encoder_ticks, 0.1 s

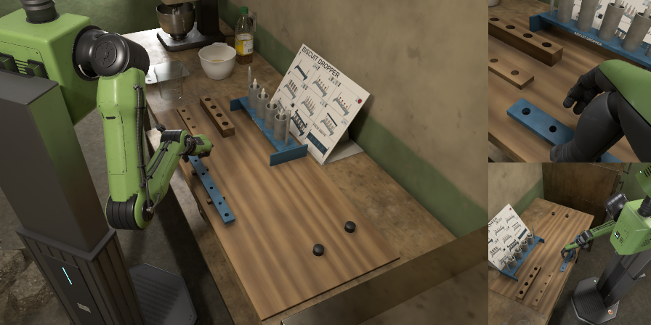R joints -38 15 132 -49 50, 310 -190 85, 21 32 -93, 88 -48 4, 51, tips 15 14 125, 23 80 126, 6 80 125, -10 40 66. Torso joints 887. Base. Camera -583 -730 969, 69 28 -66, 37 -93 0
1612,2217,3545,1487,2612,51,15,14,125,23,80,126,6,80,125,-10,40,66,887,0,0,2048

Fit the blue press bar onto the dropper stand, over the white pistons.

1611,2219,3545,1489,2614,51,15,14,125,23,80,125,6,80,125,-10,40,66,887,0,0,2026
